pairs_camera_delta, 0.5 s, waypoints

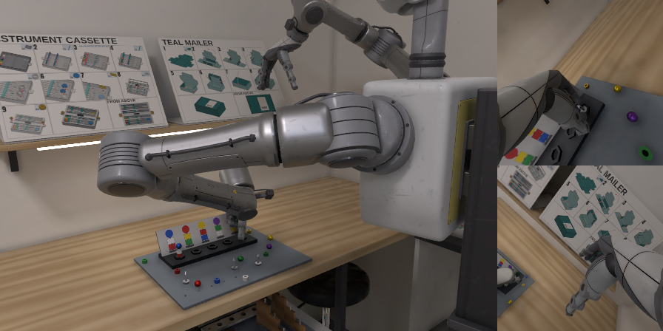R 84 -241 1219, 3 97 23, -73 -14 67, 104, tips 9 -10 133, 25 112 135, 7 113 135, -11 113 131. L -22 202 1180, 2 96 29, 10 28 -95, 11, tips 17 -32 122, 18 -70 124, 7 -47 79, -10 -43 71. Base. Camera 497, -2 -97 -23

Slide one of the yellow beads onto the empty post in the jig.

R: position x=+0 y=+0 z=+0 rotation rx=+0.1 ry=+0.0 rz=-0.1 thumb thumb_x=+0 thumb_y=+0 thumb_z=+0 | L: position x=-42 y=-54 z=-22 rotation rx=-0.3 ry=+16.3 rz=+1.4 grip=-1 thumb thumb_x=+0 thumb_y=+0 thumb_z=+0 index index_x=+0 index_y=+0 index_z=+0 middle middle_x=+0 middle_y=-1 middle_z=+1 ring ring_x=+0 ring_y=+0 ring_z=+0 | base forward=+0 left=+0 turn_left=+0.0
